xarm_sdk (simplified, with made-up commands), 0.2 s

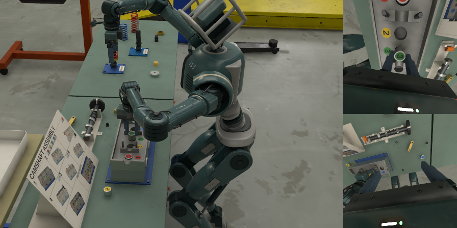R 466 -45 372, 0 0 -100, 0 -100 0, 110. L 363 197 132, 0 0 -100, 98 -18 0, 30. Base. Camera 154 1717 1229, 2 -84 -55, -100 -4 2
right.set_servo_cartesian([465.6, -45.3, 372.2, -180.0, 0.0, 0.0])
right.set_gripper_position(850)
left.set_servo_cartesian([363.4, 196.6, 132.4, -179.9, 0.1, 79.9])
left.set_gripper_position(234)
base.move(0.0, 0.0, 0.0)

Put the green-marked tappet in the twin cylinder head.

right.set_servo_cartesian([465.5, -45.3, 372.2, -180.0, 0.0, 0.0])
left.set_servo_cartesian([363.5, 196.6, 127.4, -179.9, 0.2, 79.9])
left.set_gripper_position(189)
base.move(-0.2, -0.1, 0.0)
